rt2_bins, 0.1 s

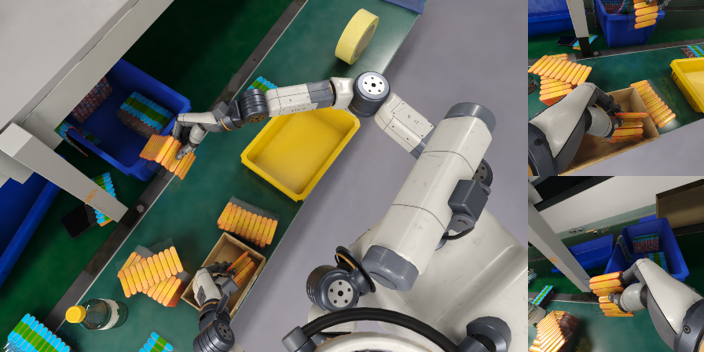R 514 261 1004, -20 79 -58, 97 24 0, 0, tips 15 40 124, 22 51 126, 4 54 125, -12 43 120, -27 49 109. L 236 320 886, 5 -62 -78, -92 -33 20, 0, tips 15 -40 123, 22 -52 125, 4 -53 124, -13 -48 121, -27 -50 109. Camera 101 311 1796, 28 -21 -94, -61 -79 -1

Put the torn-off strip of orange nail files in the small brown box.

0 128 128 128 128 128 128 255 129 128 128 128 127 127 128 128 128 128 128 128 128 128 128 128 128 122 128 128 128 255 128 128 128 128 128 128 128 128 128 128 128 128 128 128 128
